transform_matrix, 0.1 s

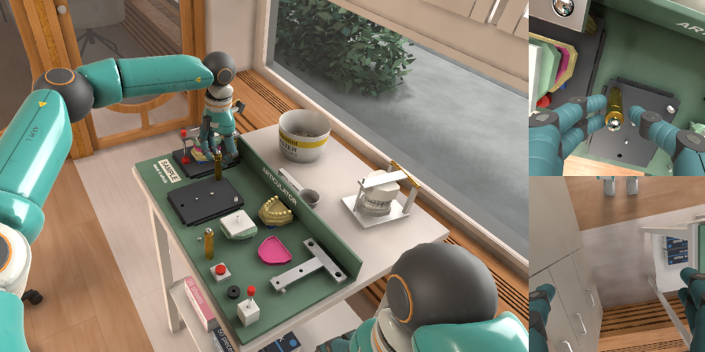R 436 -55 1081, 0 0 -100, 0 100 0, 126, tips 0 -75 146, 12 74 147, -12 74 147. L 481 580 956, 0 0 -100, 39 -92 0, 22, tips 0 20 145, 12 -19 146, -12 -19 146. Camera 238 -143 1553, 35 68 -65, 91 -40 7
right matrix: -1.000 0.000 0.001 0.436 0.000 1.000 0.000 -0.055 -0.001 0.000 -1.000 1.081; gripper: 0.126; thumb: 0.000 -0.075 0.146; index: 0.012 0.074 0.147; middle: -0.012 0.074 0.147
left matrix: 0.919 0.395 -0.005 0.481 0.395 -0.919 -0.001 0.580 -0.005 0.000 -1.000 0.956; gripper: 0.022; thumb: 0.000 0.020 0.145; index: 0.012 -0.019 0.146; middle: -0.012 -0.019 0.146

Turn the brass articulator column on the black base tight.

right matrix: -1.000 -0.001 0.002 0.436 -0.001 1.000 0.000 -0.055 -0.002 0.000 -1.000 1.081
left matrix: 0.633 0.775 0.005 0.482 0.775 -0.633 0.000 0.580 0.003 0.004 -1.000 0.956
